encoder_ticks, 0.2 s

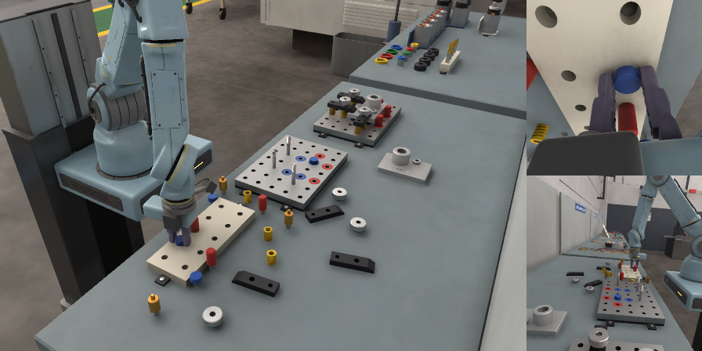R joints 17 33 -12 137 27 15 20, 374 -155 35, 0 0 -100, -99 -17 0, 22. Torso joints 503. Base. Camera 871 -672 667, -42 72 -56, 86 51 0
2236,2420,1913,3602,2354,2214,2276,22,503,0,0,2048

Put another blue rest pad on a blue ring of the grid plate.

2180,2371,1850,3598,2301,2285,2289,0,503,0,0,2048
